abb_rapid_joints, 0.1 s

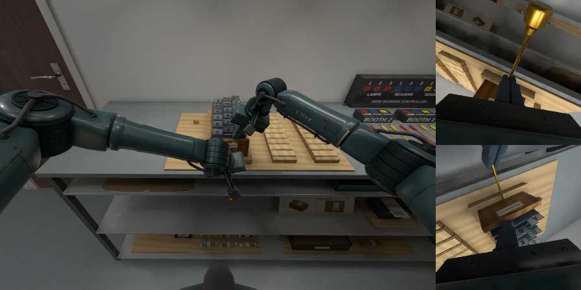R joints 75 20 -69 65 -106 71 -135, 637 -61 127, 31 35 -88, 0 93 37, 0. L joints 93 12 -114 94 -127 53 -74, 532 -36 60, 54 -21 -81, -1 97 -26, 4. Torso joints 425. Base. Head 0 39. Camera 112 1 505, 78 0 -63, 0 -100 0
T_ROB_R: MoveAbsJ [75.4,20.0,-68.8,65.5,-105.7,70.8,-135.1], vmax, fine, tool0;
T_ROB_R: g_MoveTo 0.0;
T_ROB_L: MoveAbsJ [93.2,12.0,-114.5,93.6,-126.7,52.9,-74.5], vmax, fine, tool0;
T_ROB_L: g_MoveTo 3.8;
Set_torso [425.2];
Set_base [0.0,0.0,0.0];
Set_head [0.2,38.9];

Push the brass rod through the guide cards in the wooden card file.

T_ROB_R: MoveAbsJ [74.9,19.3,-69.2,64.1,-105.6,70.6,-135.7], vmax, fine, tool0;
T_ROB_L: MoveAbsJ [92.2,9.9,-114.2,83.9,-122.6,48.5,-82.2], vmax, fine, tool0;
T_ROB_L: g_MoveTo 0.1;
Set_base [0.1,-0.1,0.0];
Set_head [0.1,39.0];
